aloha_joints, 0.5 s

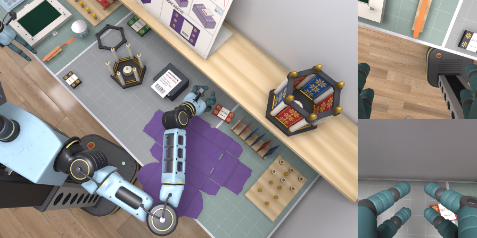R joints 110 102 -110 128 -135 52 -36, 507 -441 184, 80 -18 -57, -23 -97 0, 16, tips 19 -16 131, 19 16 131, -19 16 131, -19 -16 131. L joints 12 92 7 133 -75 102 -45, 326 322 190, 0 0 -100, 0 -100 0, 112, tips 19 66 131, 19 -66 131, -19 -66 131, -19 66 131. Torso joints 632. Base. Camera 121 -524 1154, 25 13 -96, 47 -88 0
[0.208, 1.602, 0.122, 2.322, -1.317, 1.788, -0.792, 1.00, 0.019, 0.066, 0.131, 0.019, -0.066, 0.131, -0.019, -0.066, 0.131, -0.019, 0.066, 0.131, 1.920, 1.784, -1.922, 2.230, -2.356, 0.906, -0.635, 0.14, 0.019, -0.016, 0.131, 0.019, 0.016, 0.131, -0.019, 0.016, 0.131, -0.019, -0.016, 0.131, 0.632, 0.000, 0.000, 0.000]

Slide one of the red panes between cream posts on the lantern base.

[0.208, 1.602, 0.121, 2.323, -1.319, 1.788, -0.792, 1.00, 0.019, 0.066, 0.131, 0.019, -0.066, 0.131, -0.019, -0.066, 0.131, -0.019, 0.066, 0.131, 1.891, 1.876, -1.883, 1.873, -2.011, 0.699, -1.134, 0.14, 0.019, -0.017, 0.132, 0.019, 0.017, 0.131, -0.019, 0.016, 0.131, -0.019, -0.016, 0.131, 0.632, 0.000, 0.000, 0.000]
